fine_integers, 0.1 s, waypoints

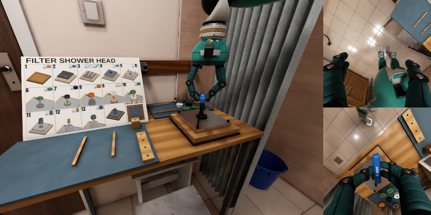R 276 -412 153, 1 2 -100, 94 34 1, 10, tips 0 -14 145, 12 13 146, -12 14 146. L 342 184 388, 0 0 -100, 0 -100 0, 126, tips 0 75 145, 12 -74 147, -12 -74 147. Base. Head -52 22. Camera 165 -72 250, 58 -73 -37, -78 -62 0
27637,-41175,15265,-18100,-25668,-282,1013,0,-1375,14501,1152,1323,14595,-1151,1373,14576,34178,18427,38844,31411,-6,-78,12610,0,7514,14544,1152,-7404,14656,-1151,-7404,14655,0,0,0,-9002,3828

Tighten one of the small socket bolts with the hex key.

27356,-41143,15065,-25542,-18163,-288,0,0,473,13669,1151,-332,13922,-1151,-155,13955,34147,18404,38889,31424,-11,-30,12610,0,7514,14544,1152,-7404,14656,-1151,-7404,14655,1,-8,1,-8878,3822
